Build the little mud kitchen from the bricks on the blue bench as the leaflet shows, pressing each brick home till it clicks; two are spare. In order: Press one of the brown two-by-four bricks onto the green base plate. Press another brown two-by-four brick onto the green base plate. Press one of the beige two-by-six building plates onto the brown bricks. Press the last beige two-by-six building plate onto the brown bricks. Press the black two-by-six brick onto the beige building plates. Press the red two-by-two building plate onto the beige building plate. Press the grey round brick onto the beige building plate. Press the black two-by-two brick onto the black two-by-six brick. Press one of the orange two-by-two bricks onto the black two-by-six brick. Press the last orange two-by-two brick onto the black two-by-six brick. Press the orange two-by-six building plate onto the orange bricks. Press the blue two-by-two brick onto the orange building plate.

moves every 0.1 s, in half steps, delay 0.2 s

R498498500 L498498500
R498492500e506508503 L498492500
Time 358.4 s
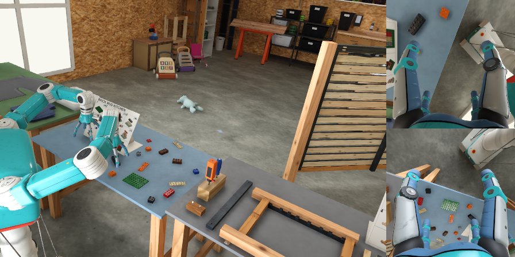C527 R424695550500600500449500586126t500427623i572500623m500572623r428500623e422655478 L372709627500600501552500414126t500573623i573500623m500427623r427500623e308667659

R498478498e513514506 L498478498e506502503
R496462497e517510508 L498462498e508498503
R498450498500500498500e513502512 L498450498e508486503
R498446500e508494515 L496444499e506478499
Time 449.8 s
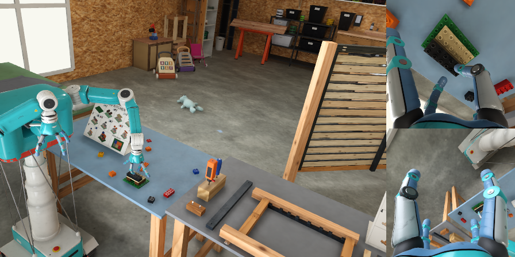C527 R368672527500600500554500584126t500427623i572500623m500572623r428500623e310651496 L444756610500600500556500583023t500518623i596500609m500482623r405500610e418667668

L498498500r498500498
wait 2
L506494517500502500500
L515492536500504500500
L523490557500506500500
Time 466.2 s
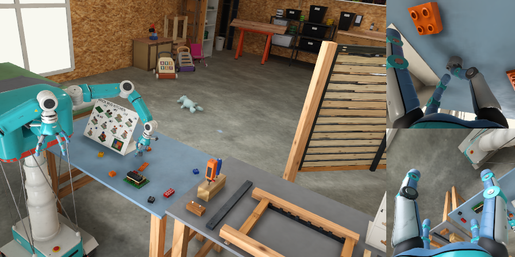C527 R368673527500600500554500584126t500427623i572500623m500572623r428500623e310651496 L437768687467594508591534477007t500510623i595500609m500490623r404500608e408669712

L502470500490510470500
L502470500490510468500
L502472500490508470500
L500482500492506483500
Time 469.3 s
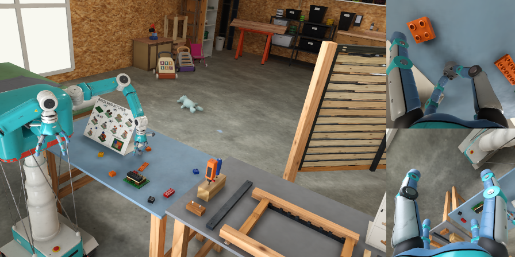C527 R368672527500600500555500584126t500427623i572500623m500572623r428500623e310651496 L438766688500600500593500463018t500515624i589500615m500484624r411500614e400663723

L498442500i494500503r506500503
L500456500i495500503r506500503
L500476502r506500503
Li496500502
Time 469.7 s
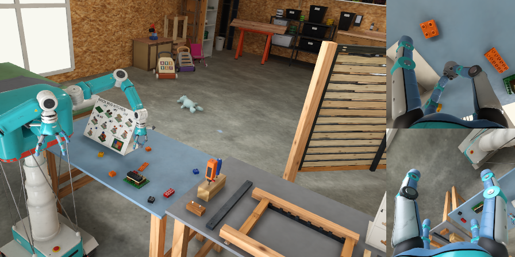C527 R368672527500600500555500584126t500427623i572500623m500572623r428500623e310651496 L438754687500600500593500463018t500515624i581500619m500484624r418500619e395657727

L498496500
Li498500501r503500502
Li498500501r502500501 B501500500
B507500499
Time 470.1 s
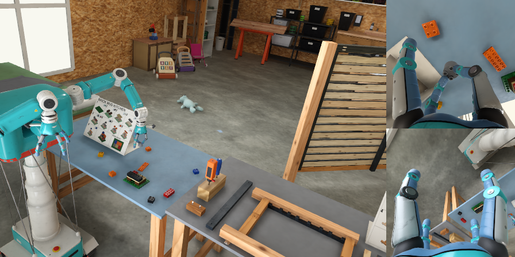C527 R368672527500600500554500584126t500427623i572500623m500572623r428500623e310651496 L438752687500600500593500463018t500515624i577500621m500484624r423500621e394656728

B520500498
B533500496
B544500493
B553499491
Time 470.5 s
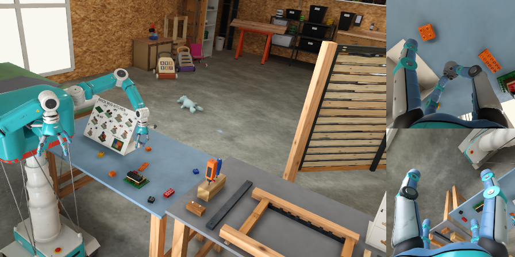C527 R372672524501600500555500584126t500427623i572500623m500572623r428500623e313651494 L442752684501600500593499463018t500515624i576500622m500484624r425500622e398656725

B558499490
B560498493
B557498495
B552498498
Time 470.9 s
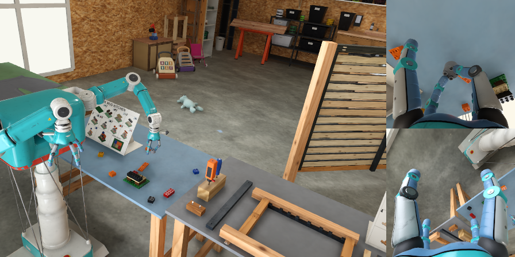C527 R390673509500600500557500582126t500427623i572500623m500572623r428500623e329651482 L464752667500600500592500461018t500515624i576500622m500484624r425500622e419656711

B542498501
B529498502
B515498505
hold
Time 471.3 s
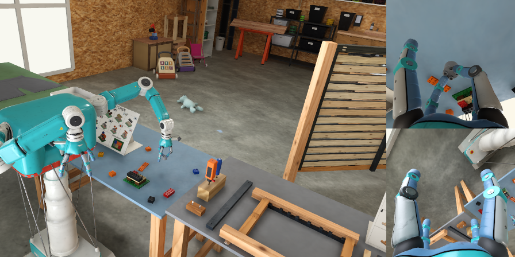C527 R405673495500600500559500581126t500427623i572500623m500572623r428500623e344651469 L483752652500600500591500459018t500515624i576500622m500484624r425500622e439656696

hold
hold
hold
hold
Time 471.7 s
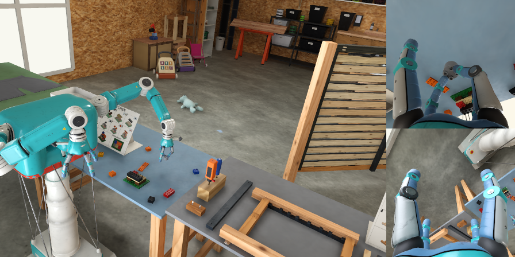C527 R407672495500600500558500582126t500427623i572500623m500572623r428500623e348651467 L483752653500600500591500460018t500515624i576500622m500484624r425500622e442656695

hold
hold
hold
hold
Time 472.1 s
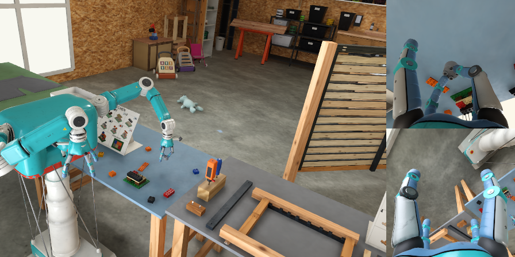C527 R407672495500600500558500582126t500427623i572500623m500572623r428500623e348651467 L483752653500600500592500460018t500515624i576500622m500484624r425500622e442656695

L486496486500502500500 B500500500
L472494470500504500500
L458492452502508500500
L447492441502508500500
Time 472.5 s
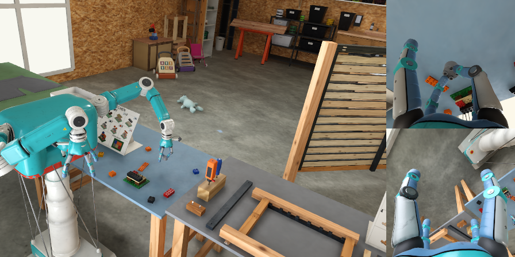C527 R407672495500600500558500582126t500427623i572500623m500572623r428500623e348651467 L481752650500600500591500459018t500515624i576500622m500484624r425500622e442656695

L438492431502510500500
L435494427502512500500
L437498427502510500500
L440500432502510502500
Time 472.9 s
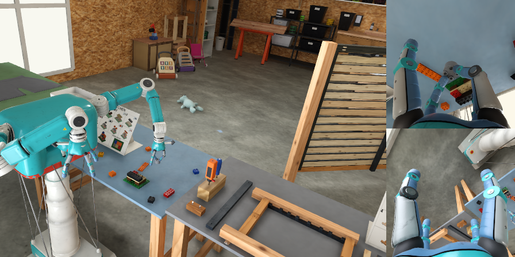C527 R407672495500600500558500582126t500427623i572500623m500572623r428500623e348651467 L470751637500600501588501453018t500515624i576500622m500484624r425500622e444657692

L448502439500508502500e530508456
L453504445500508500500
L461506457500506500500
L472510468500504500500
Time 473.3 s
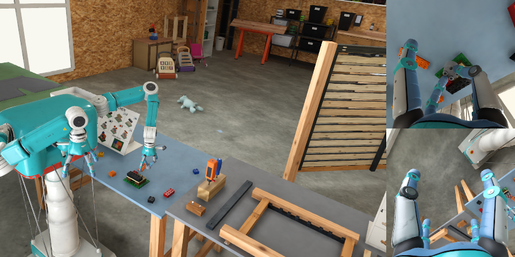C527 R407673495500600500558500582126t500427623i572500623m500572623r428500623e348651467 L458751622500600502585501447018t500515624i576500622m500484624r425500622e451659684

L481516479500504500500
L485520488
L493512495
hold
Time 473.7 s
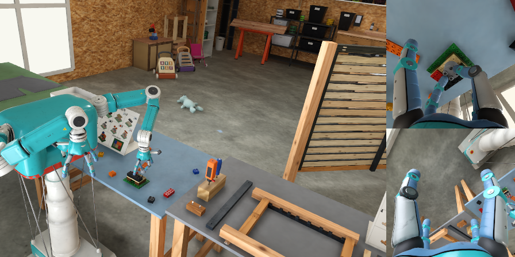C527 R407672495500600500558500582126t500427623i572500623m500572623r428500623e348651467 L453755616500600502583501444018t500515624i576500622m500484624r425500622e455662676

hold
L498506500502500500500
L498514498502500498500
L500518498
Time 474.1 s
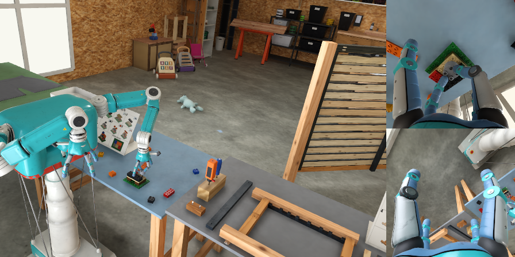C527 R407672495500600500558500582126t500427623i572500623m500572623r428500623e348651467 L452756615500600502583501444018t500515624i576500622m500484624r425500622e456663675

L500518500500500498500
L498514500
L496510497
L496508499
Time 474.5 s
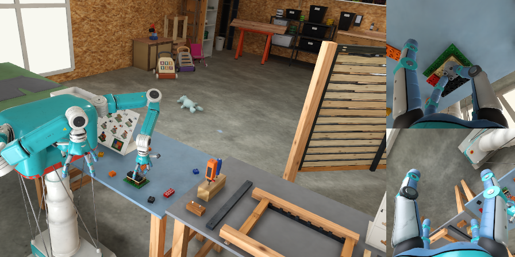C527 R407672495500600500558500582126t500427623i572500623m500572623r428500623e348651467 L452760615501600504583501444018t500515624i576500622m500484624r425500622e457666673

L498508502
hold
hold
hold
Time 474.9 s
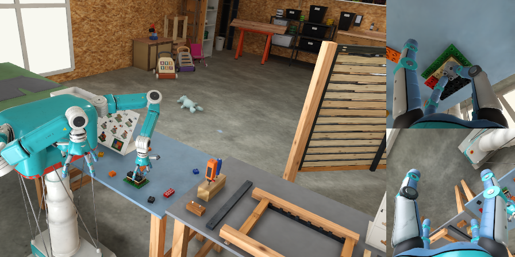C527 R407672495500600500558500582126t500427623i572500623m500572623r428500623e348651467 L452762614501600503583501444018t500515623i576500622m500484624r425500622e458667672

L500508502
L497516504
L497520504502500500500
L497520504502500500500
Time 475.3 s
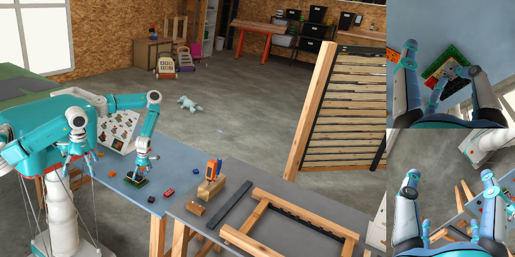C527 R407672495500600500558500582126t500427623i572500623m500572623r428500623e348651467 L452763614501600503583501444018t500515623i576500622m500483624r425500622e458668672

L497522506
hold
hold
L497510504t500490496i502500499m500515494r498500499
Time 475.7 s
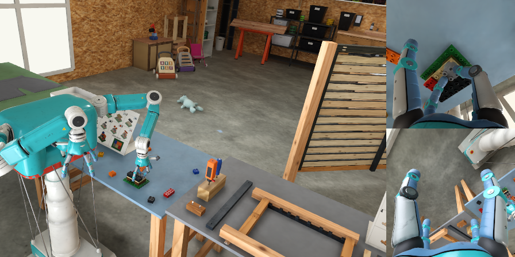C527 R406672495501600500558500582126t500427623i572500623m500572623r428500623e348651467 L452763614502600504583500444018t500515623i576500622m500483623r425500622e458668671

L498500502t500496498i509500495m500508497r490500495
L498498502t500501500i513500493m500501500r485500491
L498496502t500503500i516500490m500498500r485500491
L498484502t500504500i513500490r489500492
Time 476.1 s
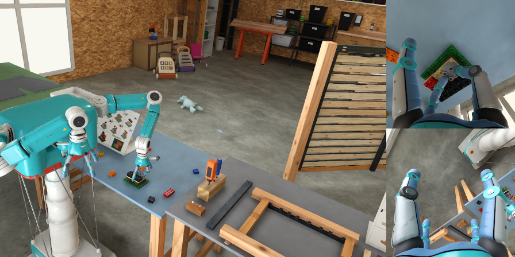C527 R407673495500600500558500582126t500427623i572500623m500572623r428500623e348651467 L452763614501600504583501444018t500515623i580500620m500483623r420500620e458668671

L500472500r492500494
L500464500t500501500i503500497m500499500r495500496
L498462500i502500498e495478505
L498474500i504500496e498482502
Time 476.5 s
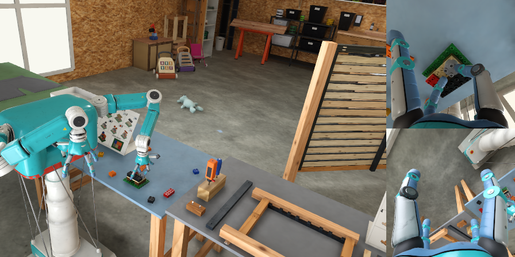C527 R407672495500600500558500582126t500427623i572500623m500572623r428500623e348651467 L452760614501600504583501444023t500519623i592500612m500482623r406500610e458667672

hold
L500498502
hold
hold
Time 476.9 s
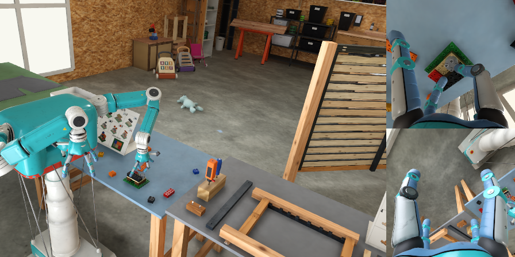C527 R407672495500600500558500582126t500427623i572500623m500572623r428500623e348651467 L452756614501600504583501444023t500518623i592500612m500482623r404500609e457663673

hold
L506494485500496500500
L514492468498492500500
L521490448498490500500
L527488437498486500500
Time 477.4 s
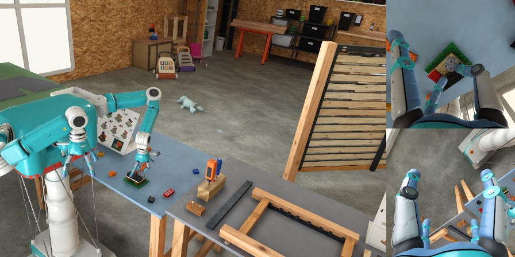C527 R407672495500600500558500582126t500427623i572500623m500572623r428500623e348651467 L452755613501600504583501445023t500518623i592500612m500482623r404500609e457664672

L530488429498484500500
L532490428498484500500
L532492428498484500500e513504435
L529494433498484500500e510504441
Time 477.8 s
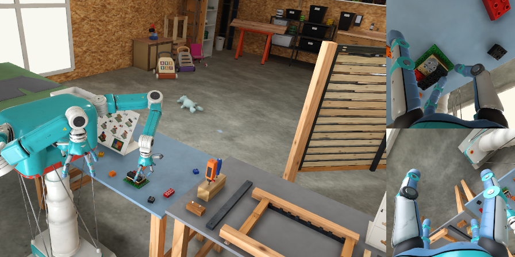C527 R407672495500600500558500582126t500427623i572500623m500572623r428500623e348651467 L457754602501600503588501452023t500518623i592500612m500482623r404500609e461665662

L527496437498486500500
L524498443498486500500
L520502452498488500500
L517504460498492500500
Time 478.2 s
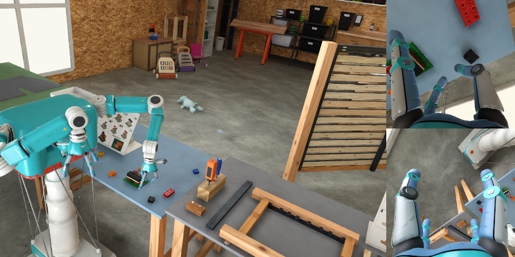C527 R407672495500600500558500582126t500427623i572500623m500572623r428500623e348651467 L465753585500600502593501464023t500518623i592500612m500482623r404500609e463667649

L512510467498492500500
L509516475498494500500
L506520483
L505522491
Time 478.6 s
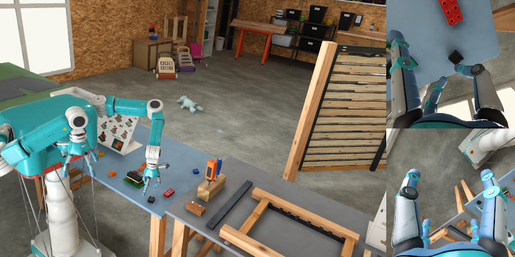C527 R407672495500600500558500582126t500427623i572500623m500572623r428500623e348651467 L469755576500600501596501471023t500518623i592500612m500482623r404500609e464670641

L502514498
hold
hold
hold
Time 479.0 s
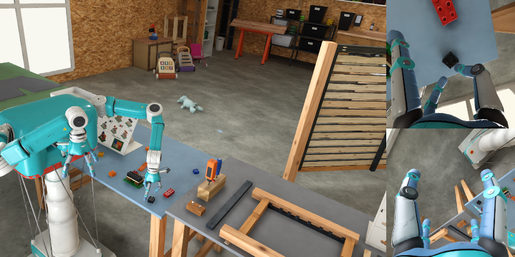C527 R407673495500600500558500582126t500427623i572500623m500572623r428500623e348651467 L471759573499600500596501472023t500518623i592500612m500482623r404500609e463674638

L496516501
L496536501500502498500
L496546501
L498544502498502500500
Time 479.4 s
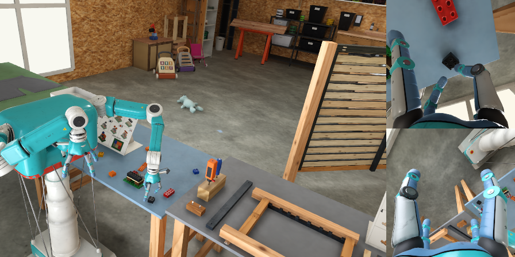C527 R407672495500600500558500582126t500427623i572500623m500572623r428500623e348651467 L470762573500600500596500472023t500518623i592500612m500482623r404500609e463675638

L498534502
L498520502
L498508500
hold
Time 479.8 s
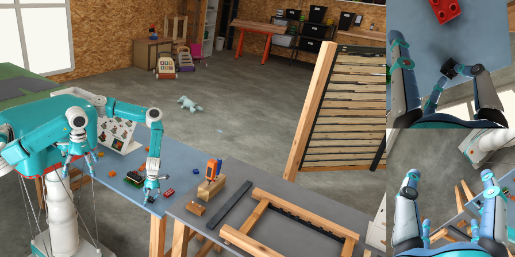C527 R407672495500600500558500582126t500427623i572500623m500572623r428500623e348651467 L470771573500600500596500471023t500518623i592500612m500482623r404500609e463680636

hold
Lt500497501m500505500
Lt500496501
Lt500495500m500501500
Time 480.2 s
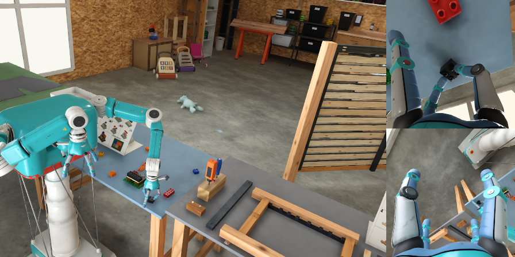C527 R407672495500600500558500582126t500427623i572500623m500572623r428500623e348651467 L470772573500600500596500471023t500518623i592500612m500482623r404500609e463681636

L498500502t500494499
Lt500497498m500505498
Lt500494497i503500498m500510496r501500501
Lt500491495i499500500m500516493r504500504
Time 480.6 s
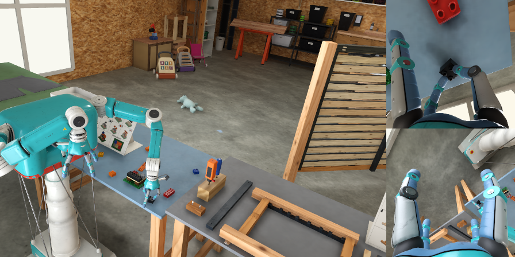C527 R407673495500600500558500582126t500427623i572500623m500572623r428500623e348651467 L470771573500600499596499471018t500514624i592500612m500483624r404500609e463681636

Lt500490495i496500503r507500505
Li495500504r506500505
L498492502i495500504r505500504
L498480502i494500504r506500504
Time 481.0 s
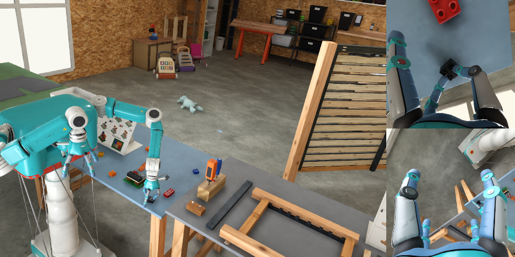C527 R407672495500600500558500582126t500427623i572500623m500572623r428500623e348651467 L470771573500600499596500471018t500515624i591500613m500484624r409500613e463681636

L500462502
L498448502i495500503m500516492r504500503
L498436502i495500503r505500503
L500432502
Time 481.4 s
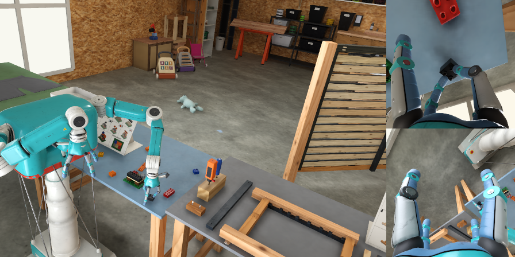C527 R407673495500600500558500582126t500427623i572500623m500572623r428500623e348651467 L470766573500600500596500471018t500515624i584500617m500484624r415500617e463679637

L500440500i496500502r502500501
L498456500r502500501
L498474502
Li498500501r502500501e500490500
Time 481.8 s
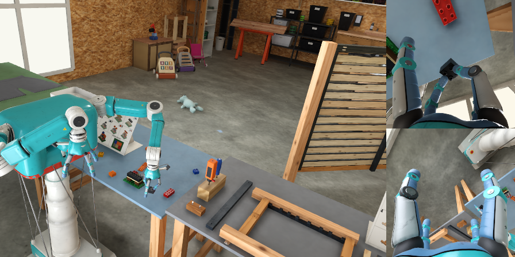C527 R407672495500600500558500582126t500427623i572500623m500572623r428500623e348651467 L470753573500600499596500471018t500515624i580500620m500484624r419500619e464672640

hold
L498498500
Li498500501r502500501
hold
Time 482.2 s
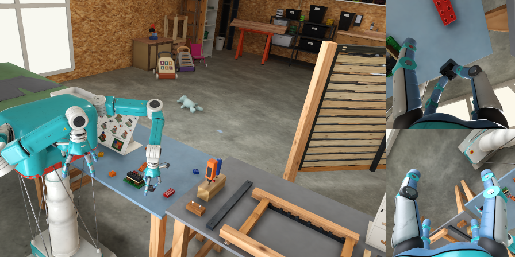C527 R407673495500600500558500582126t500427623i572500623m500572623r428500623e348651467 L470752573500600500596500471018t500515624i578500621m500484624r420500620e464669640

L493496509500502500500
L483496522500506500500
L470494540500510500500
L458492557502512500500
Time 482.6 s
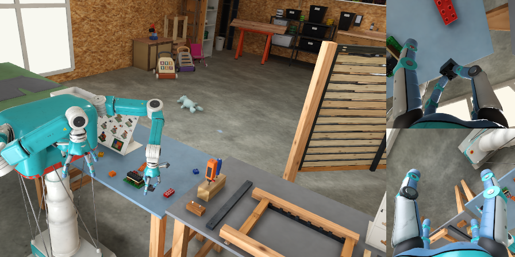C527 R407673495500600500558500582126t500427623i572500623m500572623r428500623e348651467 L469751574500600500595500470018t500515624i577500622m500484624r422500621e464669641

L449492568502514500500
L444494575500516502500
L443496577500518502500
L443498577502518502500e486486557
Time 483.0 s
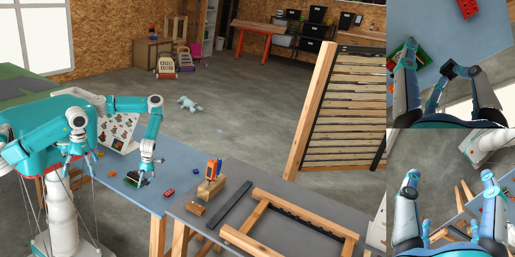C527 R407672495500600500558500582126t500427623i572500623m500572623r428500623e348651467 L460751587500600500592500461018t500515624i577500622m500484624r422500621e463666651

L446502572502516502500e487484555
L451502564500514500500
L460504555500512500500
L468508544502510502500
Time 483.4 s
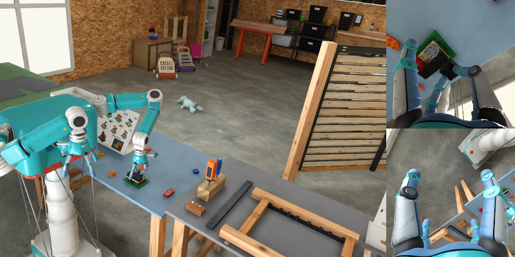C527 R407672495500600500558500582126t500427623i572500623m500572623r428500623e348651467 L448751603499600500586501449018t500515624i577500622m500484624r422500621e460663664

L476512531502508502500
L485518520
L492516511500502500500
L495506505
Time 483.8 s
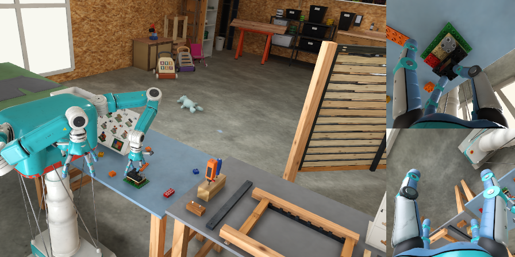C527 R407673495500600500558500582126t500427623i572500623m500572623r428500623e348651467 L441753611498600501582502443018t500515624i577500622m500484624r422500621e458664671

hold
hold
hold
L500504500498500500500
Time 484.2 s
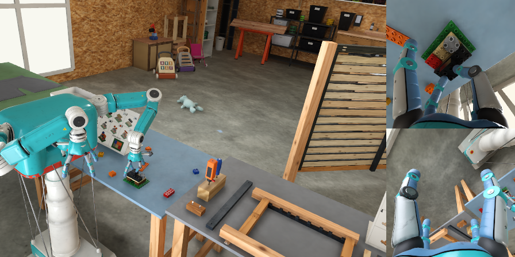C527 R407672495500600500558500582126t500427623i572500623m500572623r428500623e348651467 L441755612498600501582502443018t500515624i577500622m500484624r422500621e458665672

L500508500
L498510500498500502500
L498508500
hold
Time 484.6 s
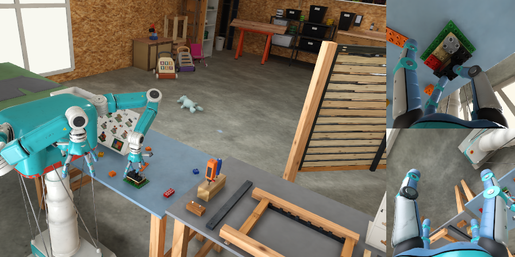C527 R407672495500600500558500582126t500427623i572500623m500572623r428500623e348651467 L441757612498600500582502443018t500515624i577500622m500484624r422500621e458666672

hold
L500508502
L500516502
L499520504
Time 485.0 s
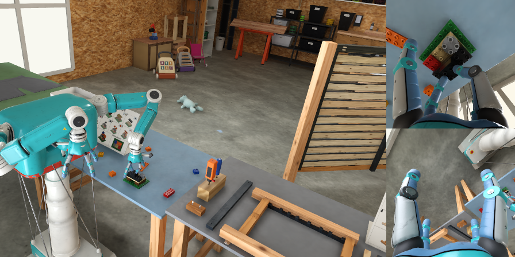C527 R407672495500600500558500582126t500427623i572500623m500572623r428500623e348651467 L441757612498600500582502443018t500515623i577500622m500484624r422500621e458666672

L497520504
hold
hold
hold
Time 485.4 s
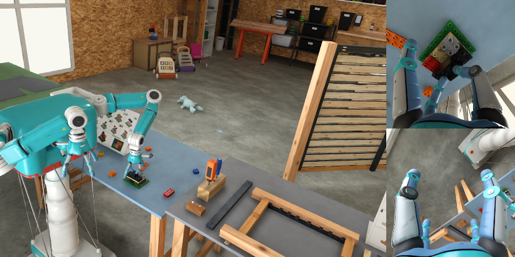C527 R406672495501600500558500582126t500427623i572500623m500572623r428500623e348651467 L441758612498600499582501443018t500515623i577500622m500483623r422500621e458667672

L498510502t500491496i501500499m500515494r499500499
L498502502t500496498i509500495m500508497r492500495
L498498502t500501500i513500492m500501499r486500491
L498496500t500503500i514500491m500498500r486500490
